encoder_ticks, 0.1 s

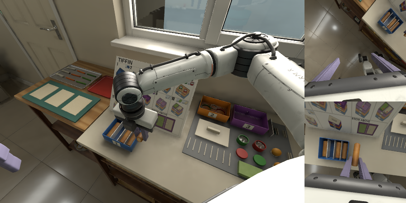R joints 91 28 -101 109 81 -86 131, 422 -112 125, 9 -12 -99, -76 -65 1, 25. L joints -29 130 41 121 -57 77 -129, 362 251 295, 0 0 -100, 0 -100 0, 128. Torso joints 388. Base. Head -24 44. Camera 145 -33 581, 66 -29 -70, -41 -91 0
3083,2369,903,3289,2972,1071,3541,25,1723,3529,2517,3426,1396,2926,582,128,388,0,0,2048,1775,2549

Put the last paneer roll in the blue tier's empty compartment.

3074,2324,927,3204,2999,1079,3498,25,1723,3528,2517,3426,1396,2926,581,128,388,0,0,2048,1777,2549
